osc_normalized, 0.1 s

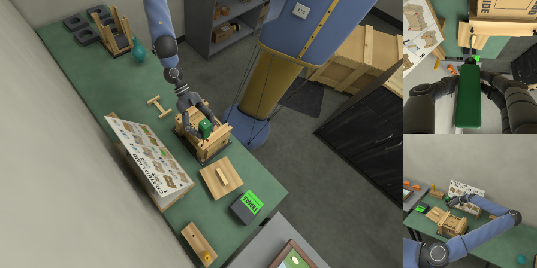R 786 -201 355, 32 73 -60, -91 41 0, 36, tips 0 -30 176, 15 28 178, -15 29 177. Base. Camera 1121 -85 1059, -40 -15 -90, -47 88 6

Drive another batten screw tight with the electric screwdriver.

[0.000, 0.001, -0.021, 0.000, 0.000, 0.000, 0.72, 0.000, 0.000, 0.000, 0.000, 0.000, 0.000, 0.000, 0.000, 0.000, 0.000, 0.000, 0.000]
